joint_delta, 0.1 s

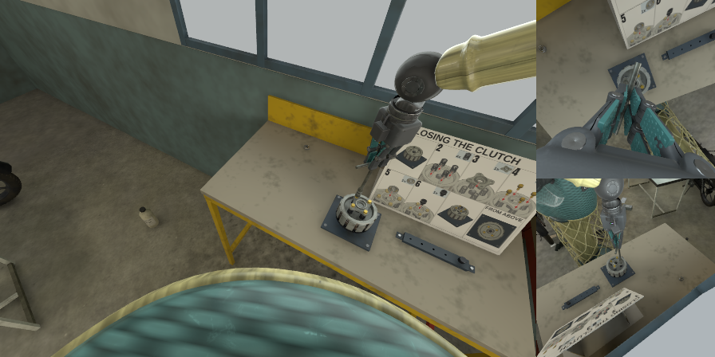R joints 148 37 29 126 -62 -54 -61, 590 -209 288, 4 -1 -100, -89 -46 -3, 8. Torso joints 735. Base. Camera 124 12 728, 63 10 -77, 15 -99 0

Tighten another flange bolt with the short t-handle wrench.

R505503503499506491486493 B500500500
